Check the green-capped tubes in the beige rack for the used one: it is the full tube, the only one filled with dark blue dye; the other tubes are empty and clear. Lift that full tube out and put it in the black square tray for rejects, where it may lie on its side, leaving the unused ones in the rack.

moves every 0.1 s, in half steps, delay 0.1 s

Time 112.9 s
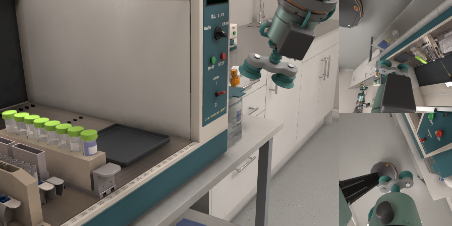C519 R580539528479593469430508571040e657455569 L533536391472589536404471500040e576445422

hold
L491504508498502503500
L479510521494506508500
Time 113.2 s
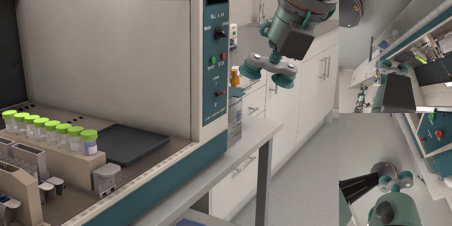C519 R580539528479593469430508571040e657455569 L533536391472589536405470500040e576445423

L463518539489510514500
L446526554484512521500
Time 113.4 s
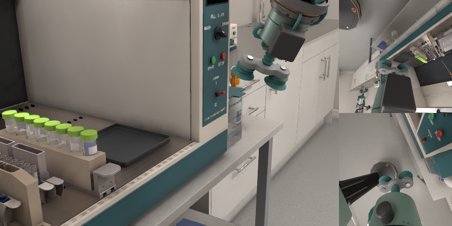C519 R580539528479593469430508571040e657455569 L529538395469589534406465505040e575446427

L437530563482514527500
L435530566481516528500e477532573
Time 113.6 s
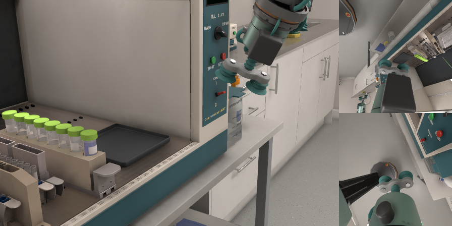C519 R580539528479593469430508571040e657455569 L522541401463588530410458512040e572449433

L436530564481516528500
L436530564481516528500
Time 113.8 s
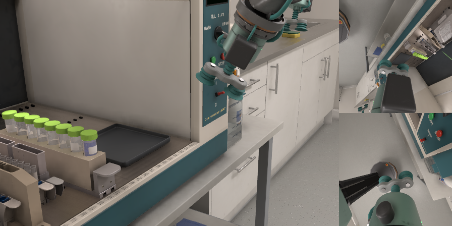C519 R580539528479593469430508571040e657455569 L515544408456586526416450520040e570453441

L436530564481516528500
L436530564482516527500
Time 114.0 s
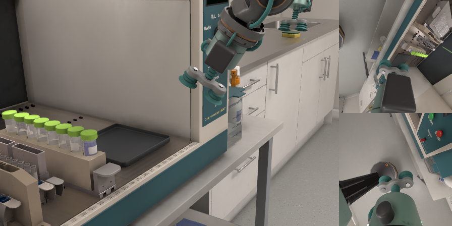C519 R580539528479593469430508571040e657455569 L508547415449583523422444529040e568457448

L434530563482516527500e485550572
L433530565481516528500
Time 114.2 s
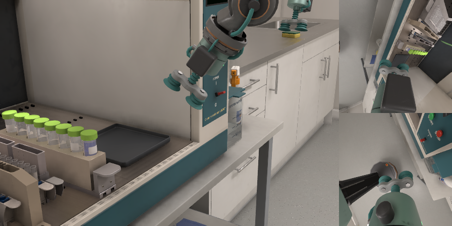C519 R580539528479593469430508571040e657455569 L501550421443580520429440537040e567462455

L435530566481516528500
L435530566481514528500
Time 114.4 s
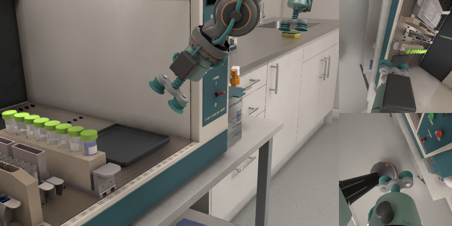C519 R580539528479593469430508571040e657455569 L494553428437575518438436545040e566467462

L435532566481514528500
L434530563481516528500e498568562
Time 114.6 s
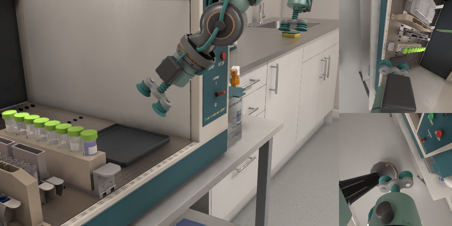C519 R580539528479593469430508571040e657455569 L487557435430570517446434553040e565474468

L434530563481516528500e499570557
L436530564481516528500e499564547
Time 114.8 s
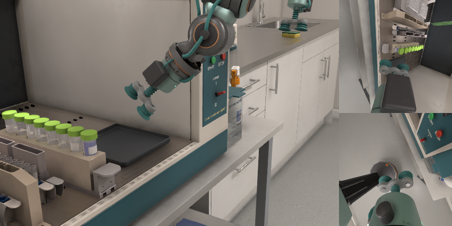C519 R580539528479593469430508571040e657455569 L480560441425564516456434561040e565481474

L444526558483514525500e498542526
L456520544488510519500e494520505
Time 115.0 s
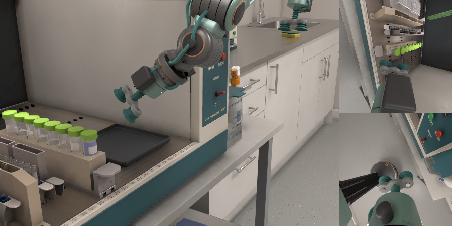C519 R580539528479593469430508571040e657454569 L474563448421558517466434567040e565486477

L472510527493506512500e494506498
hold
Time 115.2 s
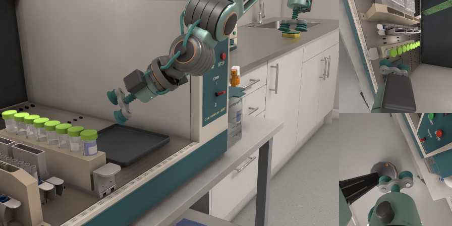C519 R580539528479593469430508571040e657455569 L470564451418555517470435570040e564487477

hold
hold
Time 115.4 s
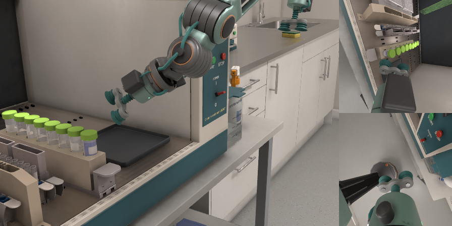C519 R580539528479593469430508571040e657454569 L470564451418555517471435570040e564487477

hold
hold
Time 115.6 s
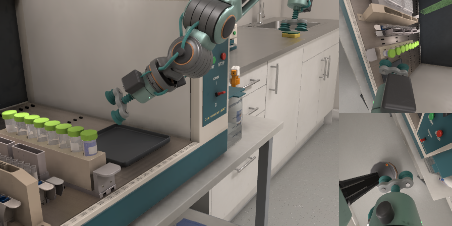C519 R580539528479593469430508571040e657454569 L470564451418555517471435570040e564487477

R500506500e500506500 Le503502500
R500512500e500512500 Le504504498
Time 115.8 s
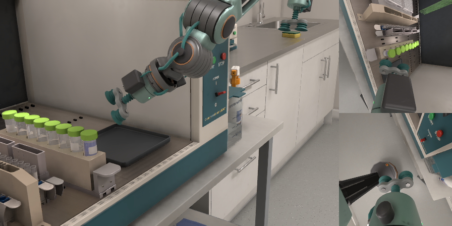C519 R580539528479593469430508571040e657455569 L470564451418555517471435570040e564487477

R500518500e500518500 L500498500e507506498
R500522500e503524500 Le508508499
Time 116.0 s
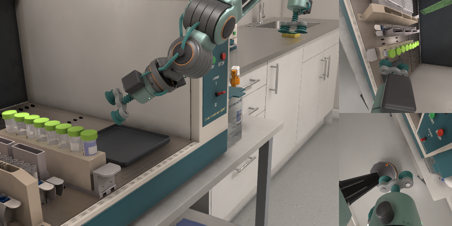C519 R580541528479593469430508571040e657457569 L470564451418555517471435570040e564487477

R501526498e502528501 Le510510497
R501530498e502532501 L500498500e511512496
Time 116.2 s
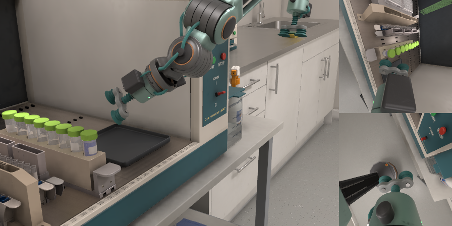C519 R580544528479593469430508571040e657460569 L470564451418555517471435570040e565489477

R500534500e500536500 Le512512497
R502540501e500540500 Le514516495
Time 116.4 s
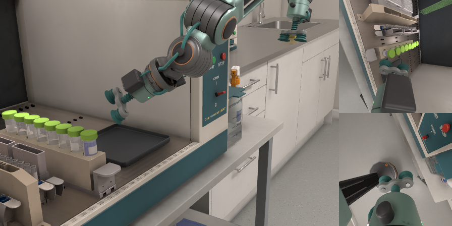C519 R580548528479593469430508571040e657463569 L470564451418555517471435570040e567490476

R502542501e500542500 L498498499e514516495
R500542500e500542500 Le514518495
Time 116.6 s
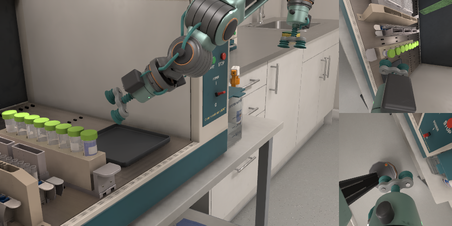C519 R580552528479593469430508571040e657468569 L470564451418555517471435570040e568492476

R500544500e498542499 Le514518495
R500544500e498542499 L500500500e515518494
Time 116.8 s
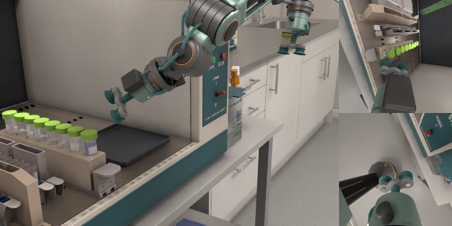C519 R580557528479593469430508571040e657472569 L470564451418555517471435570040e570494475

R500544500e500542500 Le515520494
R500540500e500542500 Le514520495
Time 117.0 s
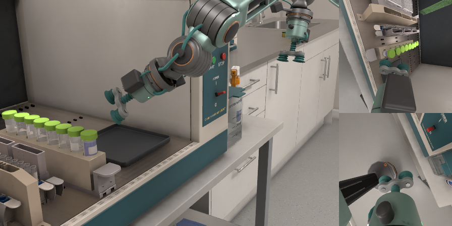C519 R580562528479593469430508571040e657477569 L470564451418555517471435570040e571496475

R500540500e500542500 Le514520495
R500536500e503540500 L499500502e514520495
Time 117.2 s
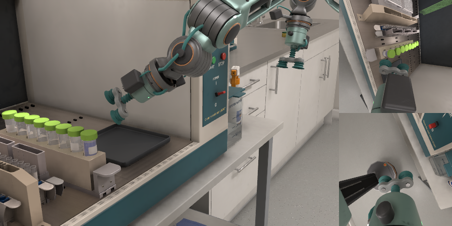C519 R580566528479593469430508571040e657481569 L470564451418555517471435570040e573498474

R500532500e503536500 Le514520495
R500528500e503530500 Le511516496
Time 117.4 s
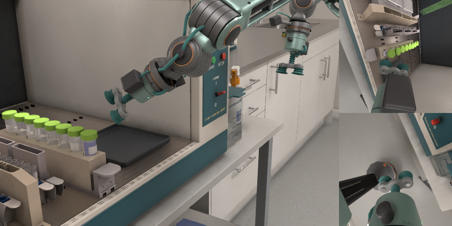C519 R580570528479593469430508571040e657485569 L470564451418555517471435570040e574500474

R501524498e500524500 Le508512496
R501518498e500518500 Le507510498
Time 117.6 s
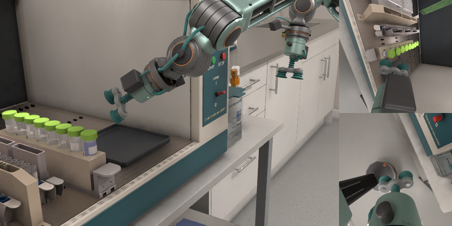C519 R580572528479593469430508571040e657488569 L470564451418555517471435570040e575501473

R500512500e500512500 L500502500
R500506500
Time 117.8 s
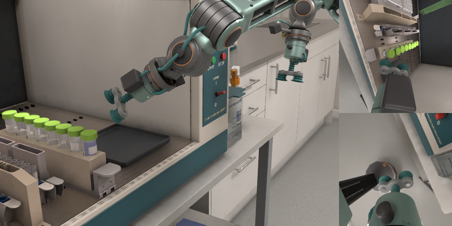C519 R580574528479593469430508571040e657489569 L470564451418555517471435570040e575502473

hold
hold
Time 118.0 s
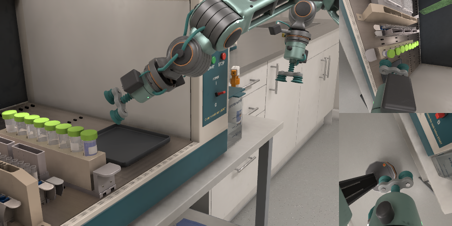C519 R580574528479593469430508571040e657489569 L470564451418555517471435570040e575502473

L500502500497502500500
L499502502494506498500
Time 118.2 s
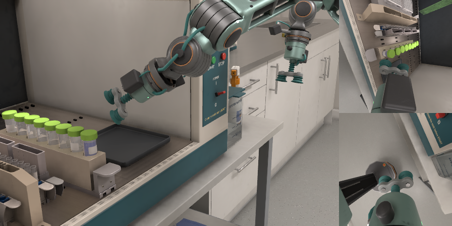C519 R580574528479593469430508571040e657489569 L470564451418555517471435570040e575503473

L495504504492512494500
L492506507487522490500
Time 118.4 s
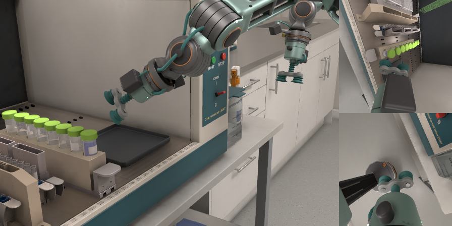C519 R580574528479593469430508571040e657489569 L469564452420557518473438573040e574502472

L490508507482528487500
L490510507481532485500
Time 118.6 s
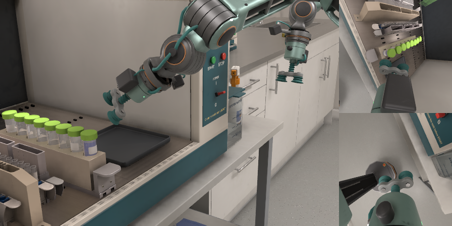C519 R580574528479593469430508571040e657489569 L468565452424562522478444580040e571502469

L488510509481532485500
L488508509481532485500
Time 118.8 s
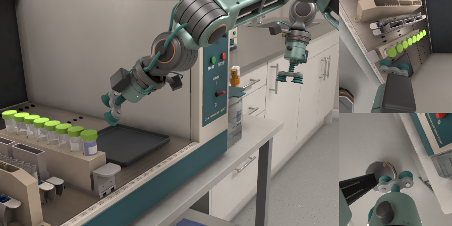C519 R580574528479593469430508571040e657489569 L467567453431567526484451586040e568503466

L488508509481532485500
L488508509481530485500
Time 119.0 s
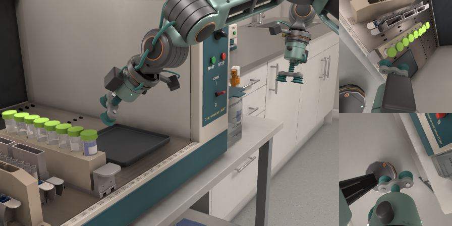C519 R580574528479593469430508571040e657489569 L466567454438573529492458590040e565504463

L488510509481532485500
L488510509481532485500
